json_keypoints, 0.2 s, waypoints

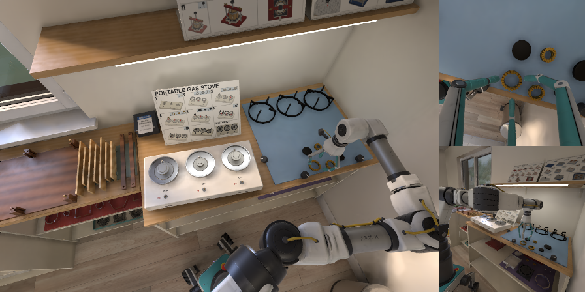R 148 -692 855, 0 0 -100, -61 -80 1, 65, tips 0 -39 200, 34 19 200, -34 20 200. Base. Head -39 60. Camera 129 -54 1764, 38 -31 -87, -63 -77 0
{"arm": {"points": [148.8, -691.4, 975.0, 174.1, -658.0, 854.7, 122.3, -726.0, 855.3], "thumb": [0.0, -38.9, 199.6], "index": [34.0, 19.4, 199.9], "middle": [-34.0, 19.6, 199.6]}, "base": [0.0, 0.0, 0.000], "head": [-0.688, 1.051]}

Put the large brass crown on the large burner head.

{"arm": {"points": [150.3, -691.0, 964.7, 175.6, -657.6, 844.4, 123.9, -725.6, 845.0], "thumb": [0.0, -39.1, 199.6], "index": [34.4, 19.5, 200.0], "middle": [-34.0, 19.2, 199.7]}}
